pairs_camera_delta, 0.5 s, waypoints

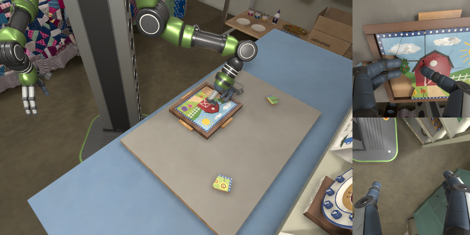R -552 -65 895, -2 81 58, 9 58 -81, 126, tips 0 -75 146, 12 74 147, -12 74 147. L 178 -63 932, -5 65 76, -80 43 -42, 35, tips 0 26 129, 12 -26 131, -12 -26 130. Base. Camera 1496, 5 -65 -76

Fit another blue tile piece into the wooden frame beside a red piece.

R: rotation rx=-0.1 ry=+0.0 rz=+0.0 index index_x=+0 index_y=+0 index_z=+0 middle middle_x=+0 middle_y=+0 middle_z=+0 | L: position x=-1 y=+2 z=-1 grip=+2 thumb thumb_x=+0 thumb_y=+2 thumb_z=+0 index index_x=+0 index_y=-1 index_z=+0 middle middle_x=+0 middle_y=-2 middle_z=+0 | base forward=+0 left=+0 turn_left=+0.0
